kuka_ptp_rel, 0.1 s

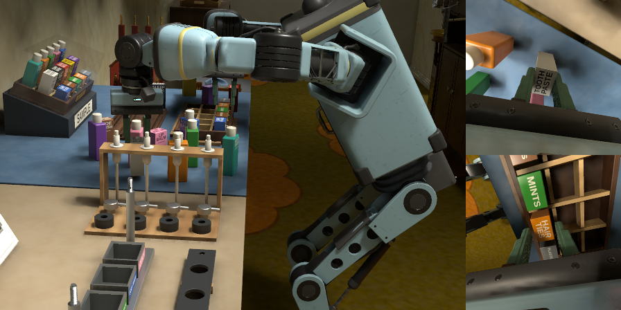R joints 118 25 -79 124 93 -99 -171, 368 -61 71, 0 0 -100, 100 0 0, 40. L joints 145 61 -116 89 -78 86 127, 539 428 81, 0 0 -100, 98 22 0, 29. Torso joints 357. Base. Camera 298 1829 525, 2 -95 -31, -100 -3 4

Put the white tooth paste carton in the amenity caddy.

R: PTP_REL {A1 1.38, A2 1.26, A3 0.37, A4 0.71, A5 1.64, A6 0.02, A7 5.78}
R: GRIP(49.8)
L: PTP_REL {A1 1.85, A2 -0.48, A3 0.70, A4 -0.88, A5 0.91, A6 2.47, A7 -0.27}
L: GRIP(22.6)
